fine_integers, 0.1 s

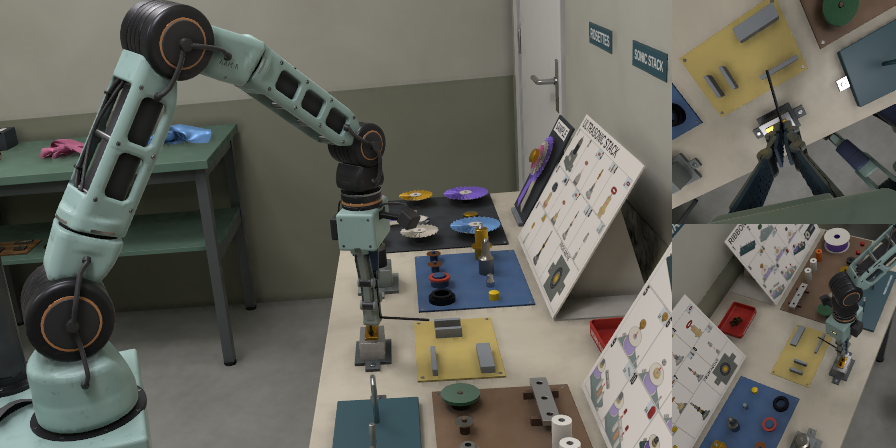R 473 155 80, 0 0 -100, -54 -84 0, 3. Base. Camera 131 -1048 646, 23 92 -31, 96 -27 -10
47284,15535,7968,-30119,8837,26,298,0,0,0

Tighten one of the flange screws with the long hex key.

47186,15432,7868,-28002,14176,18,2,0,-3,0
